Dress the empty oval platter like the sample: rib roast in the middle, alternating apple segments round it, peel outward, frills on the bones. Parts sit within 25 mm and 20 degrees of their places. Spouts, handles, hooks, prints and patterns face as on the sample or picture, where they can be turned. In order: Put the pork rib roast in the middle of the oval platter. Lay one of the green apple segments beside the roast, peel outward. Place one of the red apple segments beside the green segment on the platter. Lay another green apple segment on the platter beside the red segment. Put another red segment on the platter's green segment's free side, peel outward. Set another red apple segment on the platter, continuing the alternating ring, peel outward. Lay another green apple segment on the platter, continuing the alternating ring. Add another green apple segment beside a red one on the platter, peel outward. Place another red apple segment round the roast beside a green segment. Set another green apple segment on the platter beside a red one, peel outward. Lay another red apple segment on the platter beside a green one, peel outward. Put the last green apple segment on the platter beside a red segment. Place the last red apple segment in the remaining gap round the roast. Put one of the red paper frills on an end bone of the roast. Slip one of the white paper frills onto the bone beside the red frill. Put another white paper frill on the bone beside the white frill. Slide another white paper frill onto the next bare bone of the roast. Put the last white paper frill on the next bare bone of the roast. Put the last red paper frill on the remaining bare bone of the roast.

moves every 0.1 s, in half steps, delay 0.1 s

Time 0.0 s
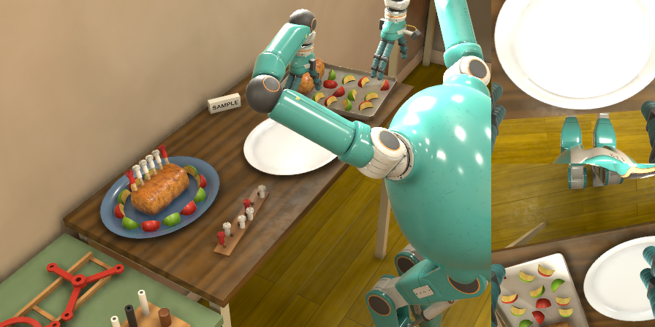C538 R594733669500600500433500426126t500425646i512574647m488574647e641694722 L527746649501600500567500574126t500575645i512426647m488426647e499701582

hold
B501502506
B505506521
B509512538
B511515546
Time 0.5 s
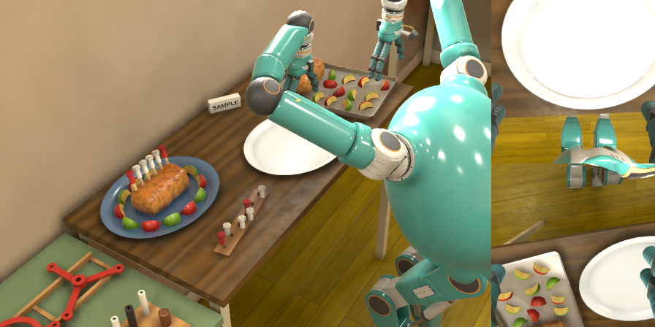C538 R587733667500600500437500422126t500425646i512574647m488574647e631694722 L522746643500600499562500578126t500575645i512426647m488426647e497701574

B510513542
B506508527
hold
hold
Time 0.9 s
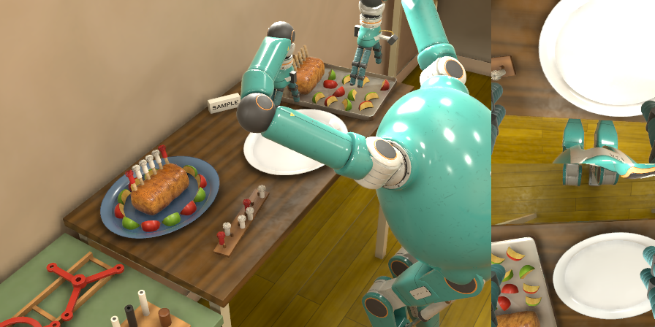C538 R575734662500600501444501417126t500425646i512574647m488574647e615694721 L512746632501600500555500583126t500575645i512426647m488426647e495702562

hold
hold
hold
hold
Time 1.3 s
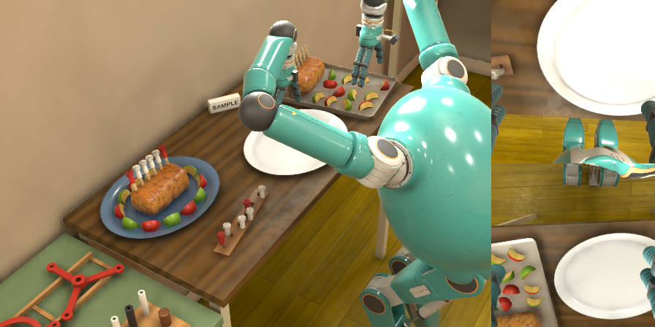C538 R576733662500600500444500417126t500425646i512574647m488574647e616694721 L513746633501600500556500583126t500575645i512426647m488426647e495701562

hold
R499494503500510500500t500503500i500497500m500497500 L496488493501496502500
R496488508500522500500t500510500i500495500m500495500 L488478483501490502500
R489486520500542500500t500505500 L470474457501480504500
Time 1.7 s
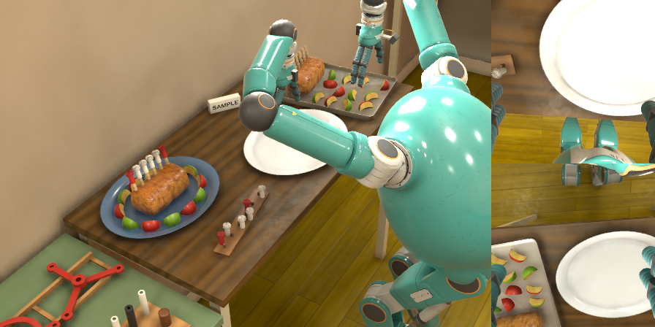C538 R576732663500600500437500422124t500429646i512570647m488570647e617694721 L512744631500600500553500585126t500575645i512426647m488426647e496701561

R482488537499562498500t500503500i500496500m500496500 L449474430500472506500
R476494551501576497500t500502500i500496500m500496500 L434476408500468508500
R472500559502582499500i500496500m500496500e525504507 L424478396503466510500e514514397
R471502561502584499500t500501500i500499500m500499500e525504505 L422482392503464510500e519516398
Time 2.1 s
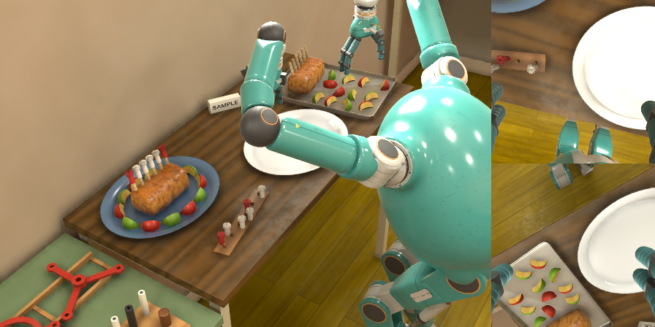C538 R571731673501600500406501465114t500434646i512565647m488565647e621695723 L498739613494600501532501595126t500575645i512426647m488426647e497703542

R473502561502584499500t500511502i500492502m500492502e516504505 L422484390503464510500e521524406
R472504563502586499500t500502500i500498500m500498500e513506507 L419486389503464510500e523530411
R470506564502586499500t500510501i500491501m500491501e508506504 L420488391503464510500e526530421
R470506564504584499500t500499499i500500499m500500499e505504503 L420490391505464509500
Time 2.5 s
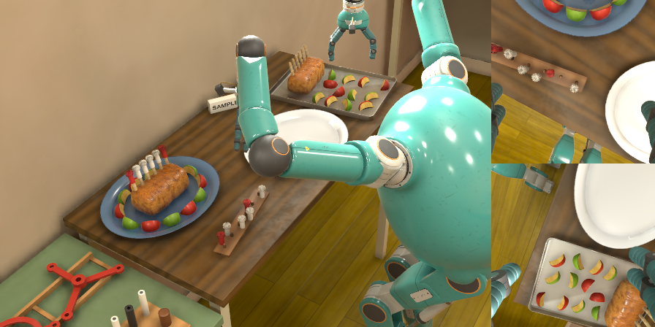C538 R565732687502600500404502528103t500440647i512560648m488560648e624696724 L482736589487599501505499600126t500575645i512426647m488426647e502709522

R472506563504584499500t500495499i500504499m500504499e501504502 L422492392505464509500
R472506563504586499500e499504503 L429498401505466509500
R472508563504586499500e496502501 L440504416505470509500
R472508563504586499500e494500500 L459512444504478507500
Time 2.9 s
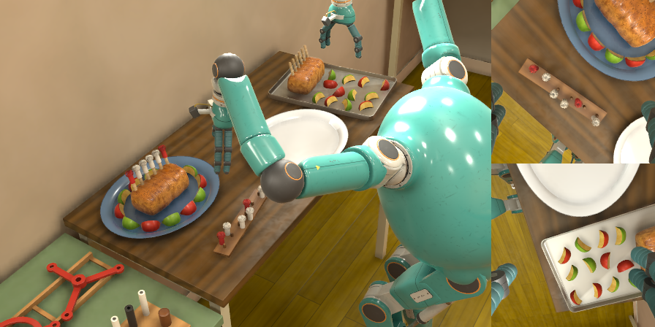C538 R559733701504600500440502580110t500436646i512563647m488563647e623697724 L466735567481598502480494598126t500575645i512426647m488426647e508715510

R471508561504584499500e491500499 L478518471501486504500
R471508561504584499500e487500498 L493514490
R472508563504586499500e484498497
R472508563506586498500 L501500502
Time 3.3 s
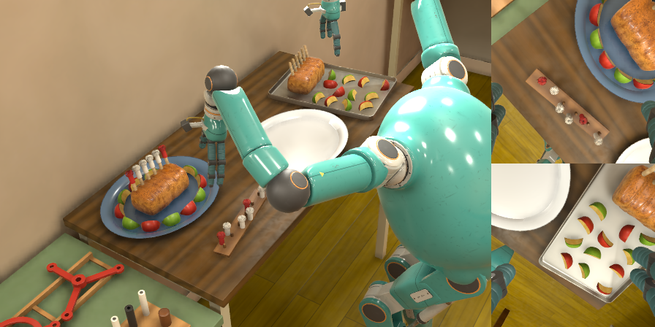C538 R553735715506600500500500600111t500435646i512564647m488564647e621697724 L464738563479598501474493596126t500575645i512426647m488426647e510717508

R471510561506584498500
R472510563506584500500
R471510561506584500500
R471510561506584498500e467496489
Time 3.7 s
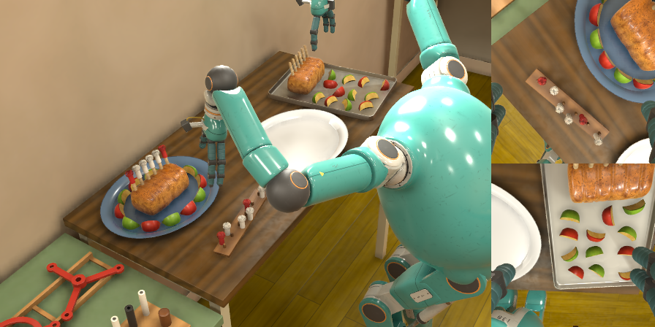C538 R547737728507600500560496580111t500435646i512564647m488564647e615697723 L464738564479598501474493596126t500575645i512426647m488426647e510717508

R471512561506586498500
R471510561506586500500
R472514563506584500500
R472514563508584500500
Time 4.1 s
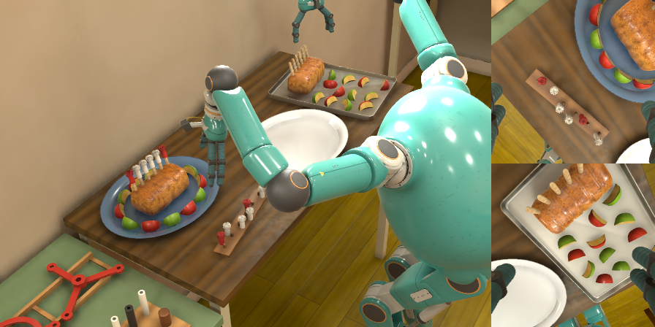C538 R541740742508600499596493528111t500435646i512564647m488564647e606698721 L464738564479598501474493596126t500575645i512426647m488426647e510717508

R472514559508580498500e446512481
R480512542506560498500
R487510525504540501500
R493510517503530501500
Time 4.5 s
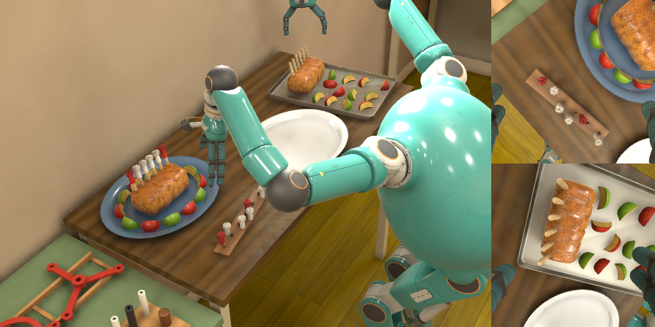C538 R537743751509600500598491482111t500435646i512564647m488564647e596701718 L464738563479598501474494596126t500575645i512426647m488426647e510717508

R492510515502528499500e478496484
R492510513502526499500e472480471
R493508511504524499500e475474462
R497508509504522499500e478482469
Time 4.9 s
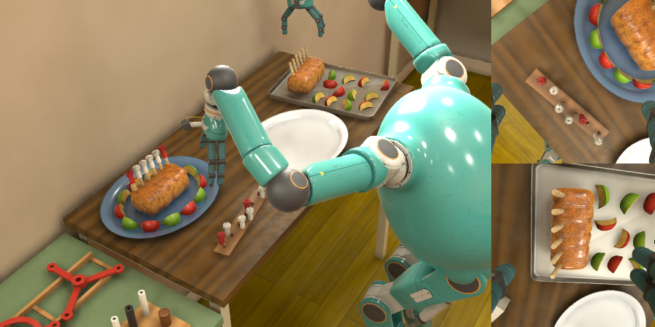C538 R535745754509600499592491462111t500435646i512564647m488564647e591698713 L464738564479598501474493596126t500575645i512426647m488426647e510717508

R500504508e486492483
R501502504500504500500
hold
hold
